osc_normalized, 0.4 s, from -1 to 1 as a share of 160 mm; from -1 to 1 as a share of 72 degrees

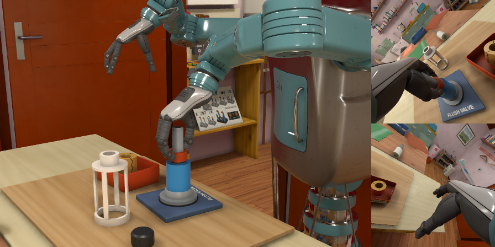R 526 -182 261, 0 0 -100, 100 0 0, 96, tips 15 -12 123, 21 106 124, 4 106 125. L 473 173 134, 0 0 -100, -88 -47 0, 31, tips 16 -25 124, 22 -70 125, 4 -71 125. Base. Camera 670 1128 447, -21 -94 -25, -98 22 -1

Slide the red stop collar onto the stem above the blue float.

[0.000, 0.000, 0.000, 0.000, 0.000, 0.000, -1.00, 0.000, 0.000, 0.000, 0.000, 0.000, 0.000, 0.000, 0.000, 0.000, 0.001, 0.002, -0.031, 0.000, 0.000, 0.000, 0.66, 0.000, 0.000, 0.000, 0.000, 0.000, 0.000, 0.000, 0.000, 0.000, 0.000, 0.000, 0.000]
